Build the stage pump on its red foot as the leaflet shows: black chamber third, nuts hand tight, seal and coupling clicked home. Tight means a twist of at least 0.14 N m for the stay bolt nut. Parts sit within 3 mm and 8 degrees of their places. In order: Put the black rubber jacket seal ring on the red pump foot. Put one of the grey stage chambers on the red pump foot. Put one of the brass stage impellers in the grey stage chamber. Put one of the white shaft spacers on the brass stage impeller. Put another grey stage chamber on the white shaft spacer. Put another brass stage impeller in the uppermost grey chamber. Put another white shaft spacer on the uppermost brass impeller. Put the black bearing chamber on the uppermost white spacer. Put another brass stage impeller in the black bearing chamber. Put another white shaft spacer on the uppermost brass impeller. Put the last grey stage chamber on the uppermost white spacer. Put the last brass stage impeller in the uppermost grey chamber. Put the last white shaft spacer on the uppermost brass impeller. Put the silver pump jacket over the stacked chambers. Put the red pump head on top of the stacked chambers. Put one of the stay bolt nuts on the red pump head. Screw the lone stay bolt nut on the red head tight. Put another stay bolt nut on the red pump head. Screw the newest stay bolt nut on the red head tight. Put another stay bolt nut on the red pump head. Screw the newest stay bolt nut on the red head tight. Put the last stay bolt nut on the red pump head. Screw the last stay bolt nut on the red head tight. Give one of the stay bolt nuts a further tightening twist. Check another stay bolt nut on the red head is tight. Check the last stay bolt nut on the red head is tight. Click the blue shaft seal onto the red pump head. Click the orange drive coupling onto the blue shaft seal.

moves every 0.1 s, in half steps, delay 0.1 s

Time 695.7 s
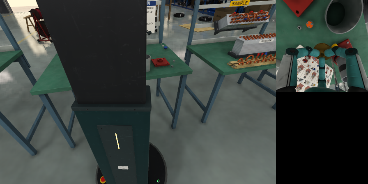C537 R497591525489599508417495445015t500484636i514508636m487507636e486573461

B470500505
Rt500506496i488493490m511495493 B479500503
B488500502
hold
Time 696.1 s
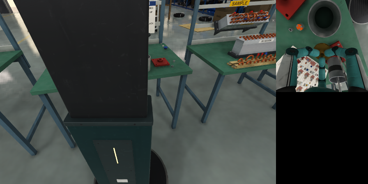C537 R495591513489599508418495444015t500484636i514508636m487507636e484573447

hold
hold
hold
hold
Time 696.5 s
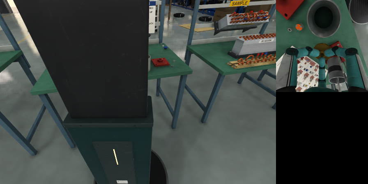C537 R495592513489599508418495443015t500484636i514508636m487507636e484573446

hold
hold
hold
R488490500500496500500
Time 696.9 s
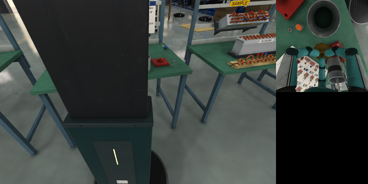C537 R495592513489599508418495443015t500484636i514508636m487507636e484573446

R473476501502490498500
R449456502503480496500
R424438502503472496500
R408426503505466495500
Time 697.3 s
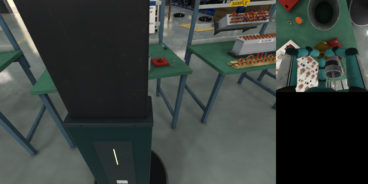C537 R487585514489599508424497435015t500484636i514508636m487507636e481572448

R400420503505464495500m511495493
R393422504505462495500m511495494
R394430502505460495500m511495494
R404454502505462493500m511495493
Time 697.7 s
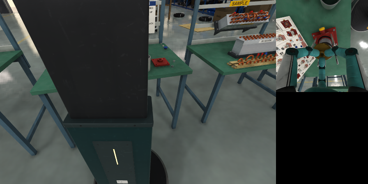C537 R466569515491599509444502417015t500483636i514508636m488507637e470563452

R418480501503466493500m511495493
R447506500501476496500t500506496m511495492
R471518501500488498500m511495492
R490516500m511495492
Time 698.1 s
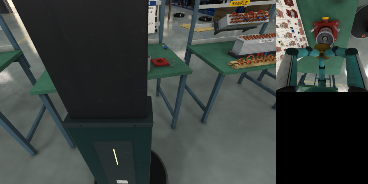C537 R451566515494599509463506407015t500483636i514508636m488507637e460559451

R498506500502498500500m511495492
Rm511495492
Rm511495492
R502500500500502500500m511495492
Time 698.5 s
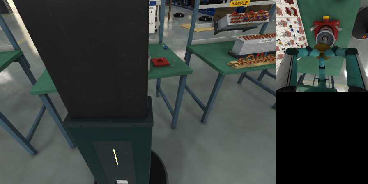C537 R450568515494599509464507407015t500483636i514508636m488507637e459560451

R503502496507506497500m511495492
R503508493511510494500m511495492
R501514492509508494500m511495492
R501518496m511495492
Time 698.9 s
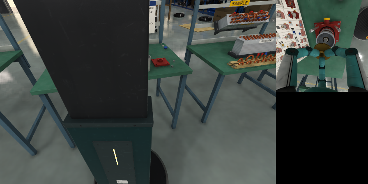C537 R451569514497599515460512409015t500483636i514508636m488507637e458563449

R502516500m511495492
R502514500m511495492
Rm511495492
R500502500m511495492
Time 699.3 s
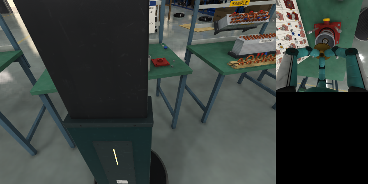C537 R451572514498599515460513409015t500483636i514508636m488507637e458566447

Rm511495492
Rm511495492
R500502500m511495492
R500514500m511495492
R500532500m511495492
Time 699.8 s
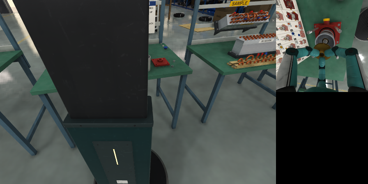C537 R451573514498599515460513409015t500483636i514508636m488507637e458567447

R500552498m511495492
R500564500m511495492
R500558500m511495492
R500540500m511495492
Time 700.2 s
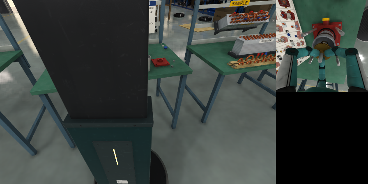C537 R451582514498599515460513409015t500483636i514508636m488507637e459573444

R500528498m511495492
R500524500502500500500i489493491m511495492
Ri489493491m511495492
R498510500i489493491m511495492
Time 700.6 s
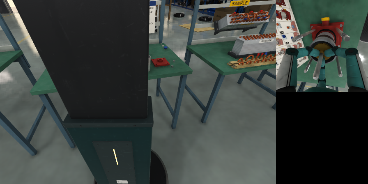C537 R451589514498599516460514409015t500483636i514508635m488507637e460577441

Ri489493491m511495492
Ri489493491m511495492
Rt500505497i492494494m508496494
Rt500502499i497498498m503499498
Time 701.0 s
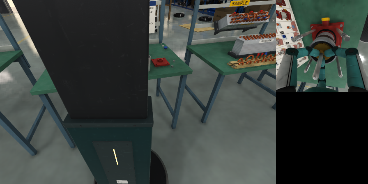C537 R451589514499599516460514410015t500483636i514508635m488507637e460577441

Rt500499500i501500500m499500500
Rt500498500i502501500m499501500
Rt500498500m498501500
Rt500497500i503502501m498501500
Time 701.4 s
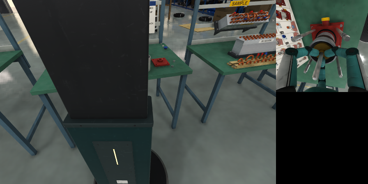C537 R451589514499599516460514409017t500482636i514508634m487508637e460577441

Rt500495500i507504502m494504500
Ri509505503m494504500
Ri509505503
Ri508505504
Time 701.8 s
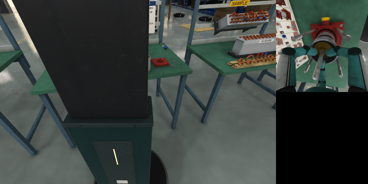C537 R451589514499599516460514409027t500477636i518511634m481511637e460577441

R500506500i507504503
R500496500i506504503
R502478500i506503504
R502446500
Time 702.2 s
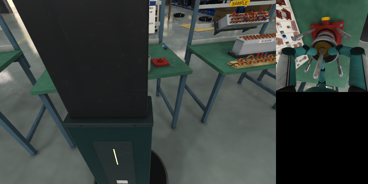C537 R451588514499599516460514409033t500476636i524514637m480512637e460577441

R500420500i498499500
R500408498i494497498
R500410498
R500432500i496498499
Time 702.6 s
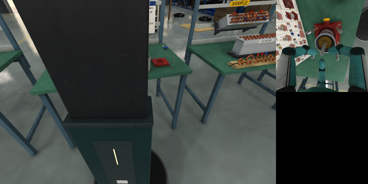C537 R451572514498599516460514410032t500476636i523513637m480512637e458568446

R500456500
R500480500
hold
hold
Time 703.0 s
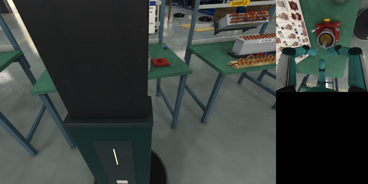C537 R451564514498599516460514410030t500476636i520512637m480512637e457561450

hold
Rt500493506i506503506m494504506
Rt500477514i522513515m478513515
Rt500455516i537521516m463521516
Rt500453509i543525508m457525508
Ri528516501m472516501
